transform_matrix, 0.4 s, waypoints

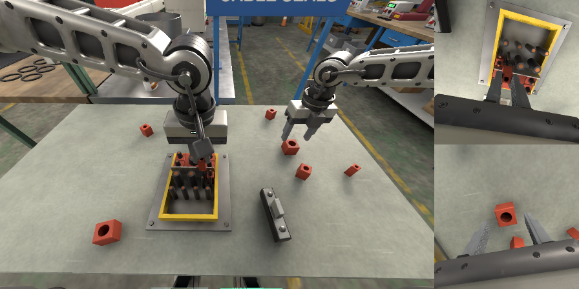R 459 -252 72, 0 0 -100, 3 -100 0, 63. L 334 37 129, 0 0 -100, 1 100 0, 17. Base. Head 0 49. Camera 118 0 420, 66 0 -75, 0 -100 0
right matrix: 0.999 0.034 0.004 0.459 0.034 -0.999 -0.001 -0.252 0.004 0.001 -1.000 0.072; gripper: 0.063
left matrix: -1.000 0.008 0.003 0.334 0.008 1.000 -0.002 0.037 -0.003 -0.002 -1.000 0.129; gripper: 0.017
base: 0.000 0.000 0.000
head: 0.001 0.850

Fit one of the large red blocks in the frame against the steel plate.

right matrix: 0.999 0.034 0.005 0.458 0.034 -0.999 -0.001 -0.251 0.005 0.001 -1.000 0.054
left matrix: -1.000 0.009 0.003 0.333 0.009 1.000 -0.001 0.038 -0.003 -0.001 -1.000 0.114; gripper: 0.009
